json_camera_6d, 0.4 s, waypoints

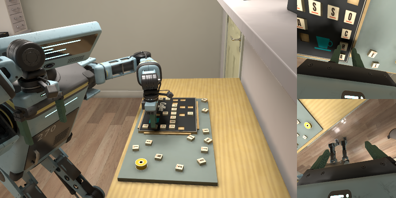R -279 81 727, 7 90 44, -47 42 -78, 110. L 25 110 1236, 9 89 44, -15 45 -88, 33. Base. Camera 1505, -7 -90 -44
{"right": {"position": [-0.279, 0.081, 0.727], "rotation": [0.879, 0.149, -0.453, -0.471, 0.417, -0.777], "gripper": 0.110}, "left": {"position": [0.025, 0.110, 1.236], "rotation": [0.985, -0.019, -0.173, -0.146, 0.446, -0.883], "gripper": 0.033}, "base": [0.000, 0.000, 0.000]}

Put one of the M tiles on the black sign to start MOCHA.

{"right": {"position": [-0.279, 0.081, 0.727], "rotation": [0.879, 0.149, -0.452, -0.471, 0.417, -0.778], "gripper": 0.110}, "left": {"position": [0.034, 0.167, 1.097], "rotation": [0.954, 0.064, -0.292, -0.291, 0.426, -0.857], "gripper": 0.036}, "base": [0.000, 0.000, 0.000]}
